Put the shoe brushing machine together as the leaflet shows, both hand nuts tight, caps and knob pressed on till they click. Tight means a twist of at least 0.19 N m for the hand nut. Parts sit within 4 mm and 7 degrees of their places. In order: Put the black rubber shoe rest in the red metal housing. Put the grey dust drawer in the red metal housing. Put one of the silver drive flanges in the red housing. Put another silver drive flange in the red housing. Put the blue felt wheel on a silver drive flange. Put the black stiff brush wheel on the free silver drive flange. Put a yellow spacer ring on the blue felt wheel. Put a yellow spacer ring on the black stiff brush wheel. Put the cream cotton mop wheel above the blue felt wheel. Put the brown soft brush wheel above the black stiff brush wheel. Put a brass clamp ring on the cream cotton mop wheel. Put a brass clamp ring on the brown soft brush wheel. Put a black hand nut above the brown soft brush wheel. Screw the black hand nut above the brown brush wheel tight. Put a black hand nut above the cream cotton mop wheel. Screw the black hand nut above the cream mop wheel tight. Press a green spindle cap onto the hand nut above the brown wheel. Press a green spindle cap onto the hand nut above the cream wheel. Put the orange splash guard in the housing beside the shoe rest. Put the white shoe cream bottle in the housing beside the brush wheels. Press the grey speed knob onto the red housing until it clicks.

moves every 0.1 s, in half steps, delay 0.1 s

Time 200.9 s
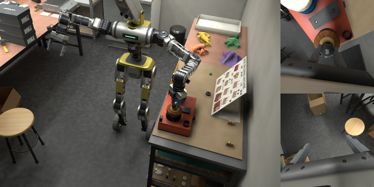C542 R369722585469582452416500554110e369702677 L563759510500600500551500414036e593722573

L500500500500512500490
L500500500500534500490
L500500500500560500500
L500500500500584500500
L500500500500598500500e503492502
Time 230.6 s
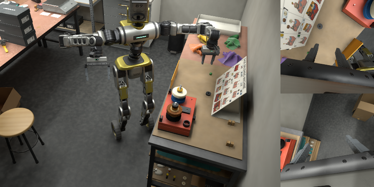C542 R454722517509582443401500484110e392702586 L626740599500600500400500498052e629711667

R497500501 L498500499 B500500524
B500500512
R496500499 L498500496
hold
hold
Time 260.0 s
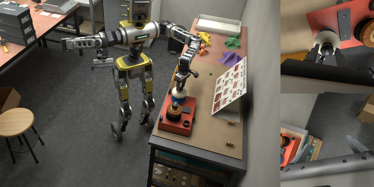C542 R460722515512582444402500479110e395703581 L576760550500600500448500415049e602713617

L500500500501396498500
L500500500500396500500
L500500500498400499500
L500500500500418500500
L500500500500442500500
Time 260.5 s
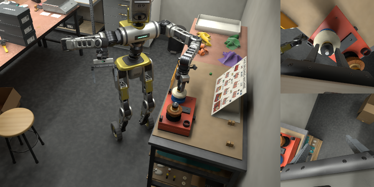C542 R460722516512582444402500479110e395703581 L576760550501600500539500408049e602713617

L500500500500468500500
hold
hold
L500500500500500500460
L500500500500500500460
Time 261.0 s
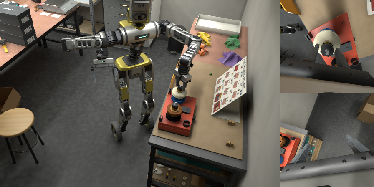C542 R460722515512582444402500479110e395703581 L576759550500600500557500418049e602713617

L500500500500502500460
L500500500500502500490
L500500500500504500490
L500500500500522500490
L500500500500544500500
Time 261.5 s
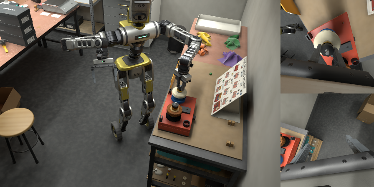C542 R460722515512582444402500479110e395703581 L576759550500600500556500417036e602713617

L500500500500572500500
L500500500500594500500
L500500500500602500500
L500500500500604500500
L500500500502604501500
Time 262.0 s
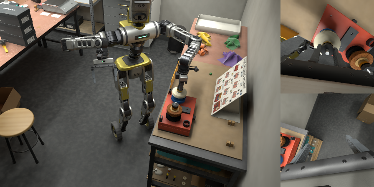C542 R460722515512582444402500479110e395703581 L576760550501600500479500402036e602713617

L500500500502604501500
L500500500502604501500
L500500500502604501500
L500500500502604501500
L500500500502604501500
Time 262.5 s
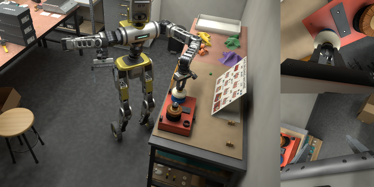C542 R460722516512582444402500479110e395703581 L576760550500600500411500454036e602713617

L500500500502604501500
L500500500500604500500
L500500500501604498500
L500500500503604499500
L500500500500604500500
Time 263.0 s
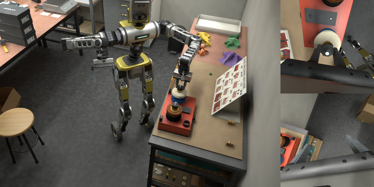C542 R460722515512582444402500479110e395703581 L576760550500600500412500548036e602713617

L500500500500604500500
L500500500503604499500
L500500500500604500500
L500500500500604500500
L500500500501604498500
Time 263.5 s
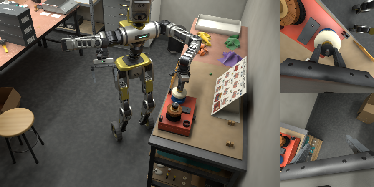C542 R460722516512582444402500479110e395703581 L576760550500600500492500600036e602713617

L500500500500604500500
L500500500500604500500
L500500500501604498500
L500500500501604498500
L500500500500604500500
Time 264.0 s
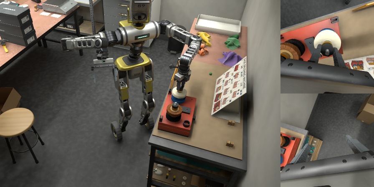C542 R460722515512582444402500479110e395703581 L576760550500600500584500554036e602713617

L500500500500600500500
L500500500501582498500
L500500500501560498500
L500500500500532500500
hold
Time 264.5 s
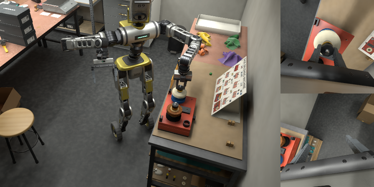C542 R460722516512582444402500479110e395703581 L576760550500600500599500483036e602713617

hold
L500500500501500498514
L500500500501500498513
hold
L500500500500500500500
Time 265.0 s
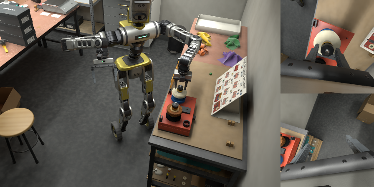C542 R460722515512582444402500479110e395703581 L576760550501600500598499482049e602712617

L500500500500496500500
L500500500500478500500
L500500500500456500500
L500500500500428500500
L500500500500406500500
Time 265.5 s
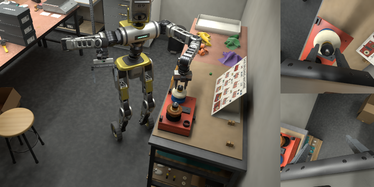C542 R460722515512582444402500479110e395703581 L576760550501600500600499506049e602712617

L499500502500398500500
L499500502500398500500
L500500500500396500500
L501500498498396499500
L500500500498396499500
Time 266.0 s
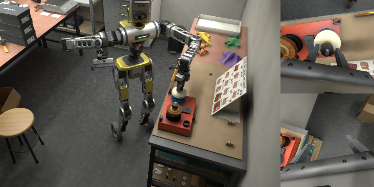C542 R460722515512582444402500479110e395703581 L576760550500600501544499590049e602713617

L500500500500396500500
L500500500500396500500
L500500500500396500500
L500500500498398499500
L500500500498396499500
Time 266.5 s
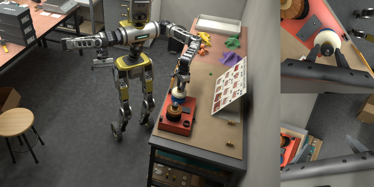C542 R460722515512582444402500479110e395703581 L576760550501600500450500586049e602713617

L500500500500396500500
L500500500500396500500
L500500500500396500500
L500500500500396500500
L500500500500396500500
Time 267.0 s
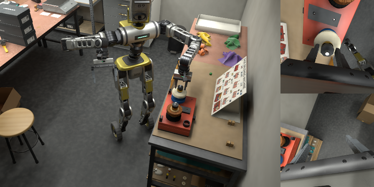C542 R460722515512582444402500479110e395703581 L576760550500600501401500515049e602713617

L500500500498398499500
L500500500498398499500
L500500500500396500500
L500500500500396500500
L499500502500396500500
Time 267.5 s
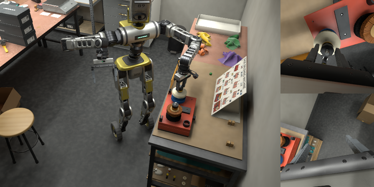C542 R460722515512582444402500479110e395703581 L576760550500600500439500420049e602713617

L499500502500396500500
L500500500500396500500e498494496
L501502498500396500500
L500500500500400500500
L500500500500418500500
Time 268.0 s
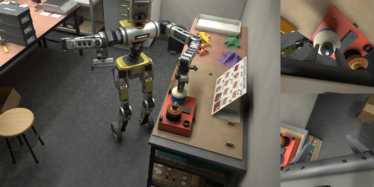C542 R460722515512582444402500479110e395702581 L576760550500600500523500403049e602713617

L500500500500442500500
L500500500500468500500
hold
hold
L500500500500502500460
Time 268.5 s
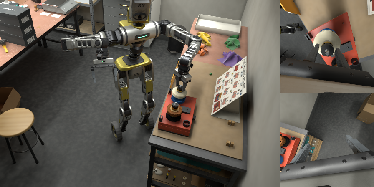C542 R460722515512582444402500479110e395702581 L576760550500600500557500418049e602713617

L500500500500500500460
L500500500500500500464
hold
L500500500500504500500
L500500500500522500500
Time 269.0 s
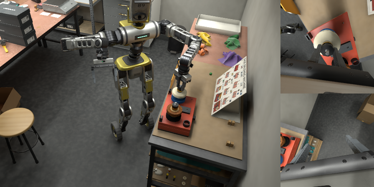C542 R460722515512582444402500479110e395702581 L576760550500600500556500417036e602713617

L500500500500546500500
L500500500500572500500
L500500500500592500500
L500500500500602500500
L500500500500604500500
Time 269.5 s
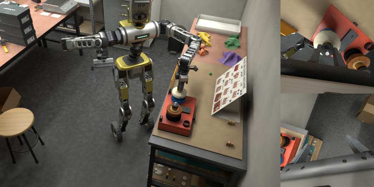C542 R460722515512582444402500479110e395702581 L576760550500600500499500400036e602713617

L500500500500604500500
L500500500502604501500
L500500500502604501500
L500500500500604500500
L500500500500604500500
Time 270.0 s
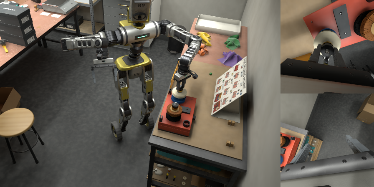C542 R460722516512582444402500479110e395702581 L576760551500600500411500454036e602713617

L500500500502604501500
L500500500500604500500
L500500500500604500500
L500500500503604499500
L500500500501604498500
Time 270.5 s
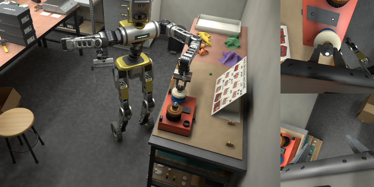C542 R460722516512582444402500479110e395702581 L576760551500600500412500548036e602713617

L500500500500604500500
L500500500500604500500
L500500500500604500500
L500500500502604501500
L500500500500604500500
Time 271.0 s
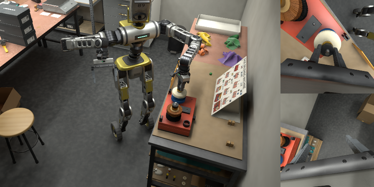C542 R460722515512582444402500479110e395702581 L576760550500600500482500598036e602713617

L500500500500604500500
L500500500501604498500
L500500500500600500500
L500500500502582501500
L500500500501560498500
